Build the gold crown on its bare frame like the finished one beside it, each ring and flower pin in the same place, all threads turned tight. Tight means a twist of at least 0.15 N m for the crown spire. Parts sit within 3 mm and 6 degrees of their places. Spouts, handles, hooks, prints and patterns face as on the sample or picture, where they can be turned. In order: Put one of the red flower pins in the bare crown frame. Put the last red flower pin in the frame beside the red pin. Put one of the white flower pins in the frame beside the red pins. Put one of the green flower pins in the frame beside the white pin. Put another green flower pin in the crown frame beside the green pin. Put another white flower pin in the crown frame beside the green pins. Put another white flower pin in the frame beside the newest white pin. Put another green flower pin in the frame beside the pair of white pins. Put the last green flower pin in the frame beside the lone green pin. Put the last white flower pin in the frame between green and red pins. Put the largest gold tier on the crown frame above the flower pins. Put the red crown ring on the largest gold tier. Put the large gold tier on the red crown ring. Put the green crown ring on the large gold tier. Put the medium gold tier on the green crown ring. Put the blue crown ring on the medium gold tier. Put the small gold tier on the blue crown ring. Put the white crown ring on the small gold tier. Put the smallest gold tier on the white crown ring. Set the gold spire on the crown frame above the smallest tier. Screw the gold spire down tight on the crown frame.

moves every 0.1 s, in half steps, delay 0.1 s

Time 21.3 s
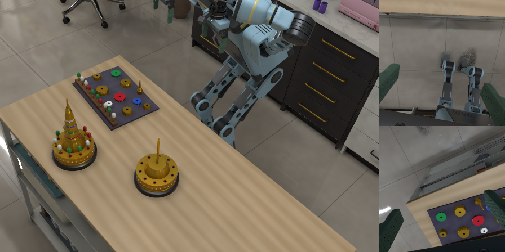C547 R492766663500600500552500415110e474734734 L544761611499600500447500585110e615721586

hold
R500494500e494508495 L500494500e505490507
R502482501e486514485 L502482501e511468518
R503466500499500502500e486508480 L502466501499500502500e515448526
R503452500e491498479 L502452501e513440527
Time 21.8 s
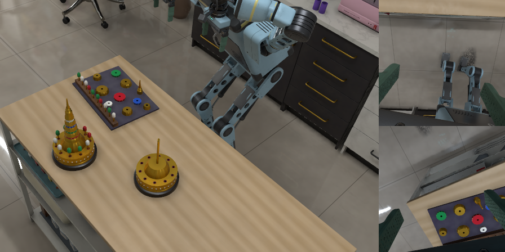C547 R492763663500600500552500415110e473736732 L544758611499600500447500585110e616718587

R502446501e497488479 L502446501e510440525
R502450501e502480486 L502450501e509444521
R500454500e505472491 L500454500e508446518
R500460500e505468497 L500460500e507450514
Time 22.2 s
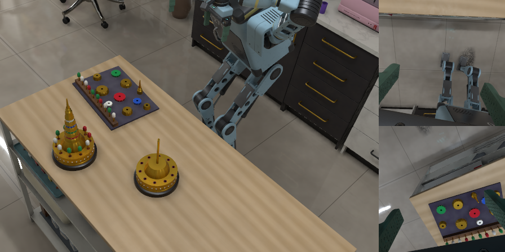C547 R493751663500600499552499414110e472733728 L544747611498600499447500585110e619705593

R500460500e507464501 L500462500e505450512
R500460500e509460502 L500462500e507448514
R500464500e510462503 L500464500e504448514
R497478497e508468507 L497476500e502450510
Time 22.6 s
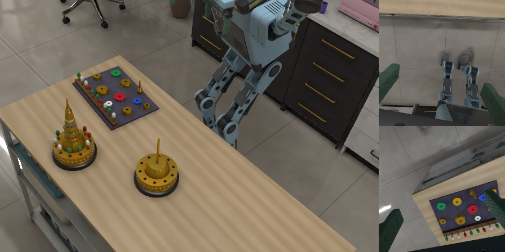C547 R493742663500600499552500415110e474725728 L544738611499600499447500585110e620694596

R495496496501500498500e502486504 L495494496501500498500e496470505
R497506497 L495504496
hold
hold
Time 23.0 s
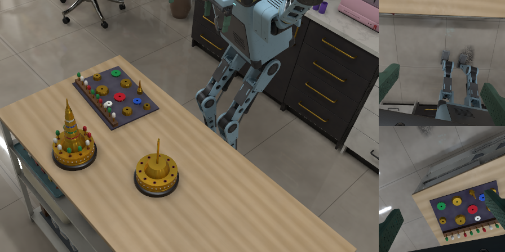C547 R492742663501600500552500414110e475722729 L543737611500600500447500585110e619687597

hold
hold
B501501502
B504505505
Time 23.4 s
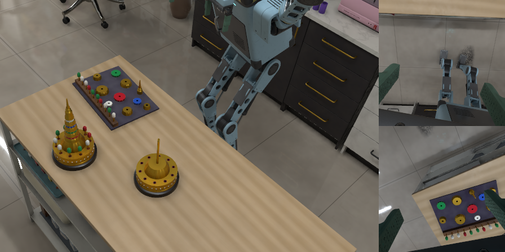C547 R492741663500600500552500415110e475721729 L544736611499600500447500585110e619687597

B507509510
B509513515
B512517520
B515520523
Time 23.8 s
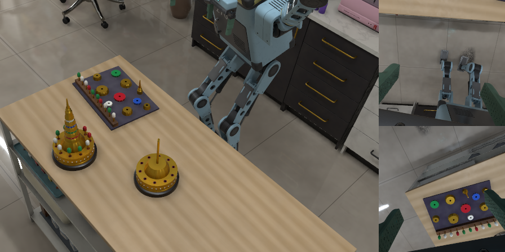C547 R493741654500600500555500416110e474721721 L547736604499600500444500583110e622687594

B517523527
R498500499 B519526531
B521529534
B523532536
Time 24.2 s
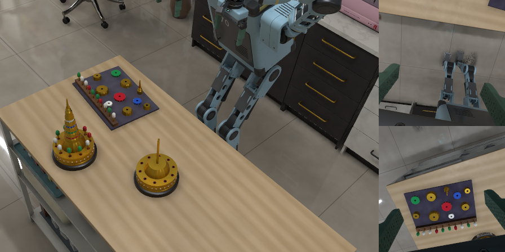C547 R497741632500600500562500422110e473721699 L555736587499600500437500577110e631687585

B524535539
B525536542
B527537543
B527538544
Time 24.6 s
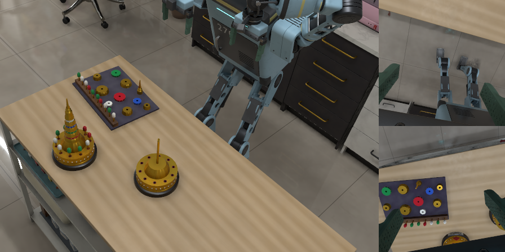C547 R507741603500600500571500430110e474721667 L569736565499600500428500569110e644687572

B527539544
B528540545
B527539545
B527538544
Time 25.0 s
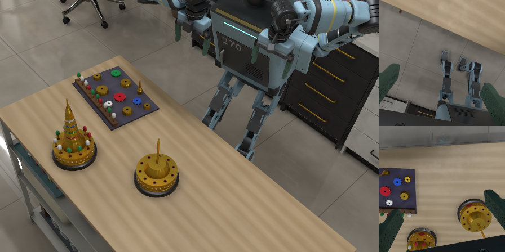C547 R521741571500600500580500440110e480721631 L588736542499600500419500559110e661687560

B526537542
B525536541
B524533539
B522531536
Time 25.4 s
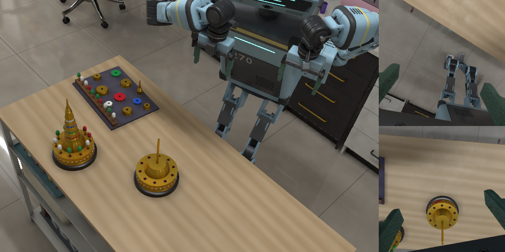C547 R539741543500600500587500451110e490721597 L609736523499600500412500548110e680687550

B520528533
B518526530
B517523526
B514519522
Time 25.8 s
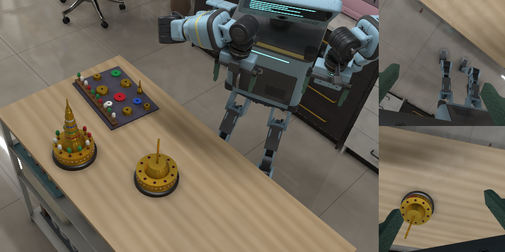C547 R555741524500600500592500460110e501721571 L627736511499600500408499539110e695687545

B512515518
B509511514
B506508509
B503504504
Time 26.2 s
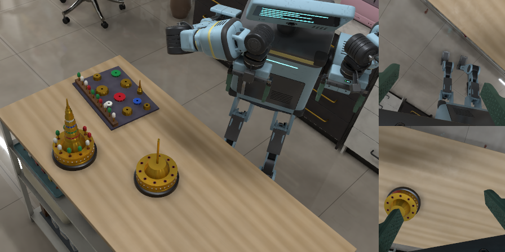C547 R563741515500600500594500465110e509721557 L636736505499600500406499534110e703687542

hold
hold
hold
hold
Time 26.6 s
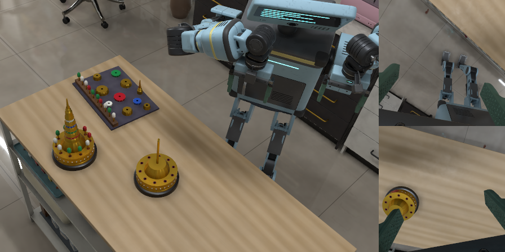C547 R564741514500600500594500465110e510721555 L636736505499600499406500534110e704687542

hold
R486508507500504500460e481494516
R466518518500512500460e461488533
R442528534500520500460e438484557
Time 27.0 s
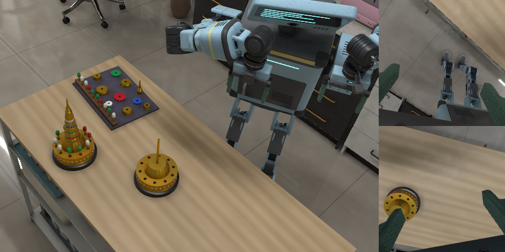C547 R562742515500600500593500463098e508721557 L637736505499600499406500534110e704687542

R422538544500526500460e425480578
R416542549500528500460e425480591
R416544549501528498467e430500585
R416546549501528498500
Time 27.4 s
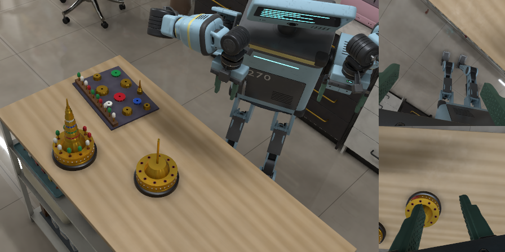C547 R545751525500600500584500445040e493717572 L637736505499600499406500534110e704687542

R414546548500530500500
R413544549500530500500
R413544549500530500500e449540580
R413544549502528501500e455538586
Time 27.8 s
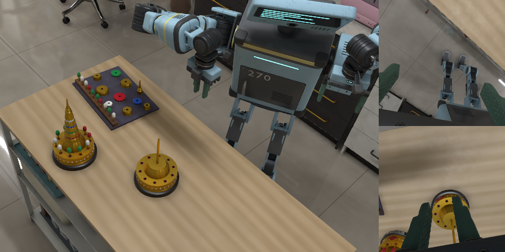C547 R526761535501600500569499428029e479724589 L637736505499600499406500534110e704688542

R414544548502528501500e465540581
R414546548500530500500e471544583
R414544548500530500500
R414544550500528500500
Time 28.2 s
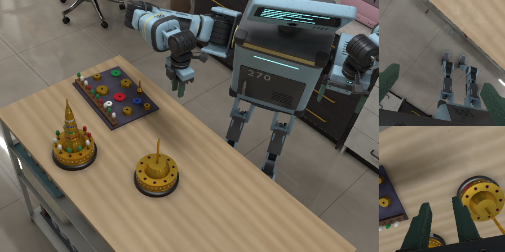C547 R507771546501600500551499414029e470734608 L637736505499600499406500534110e704687542

R414546550502528501500
R414544548502528501500
R414544548500530500500
R414546548500530500500
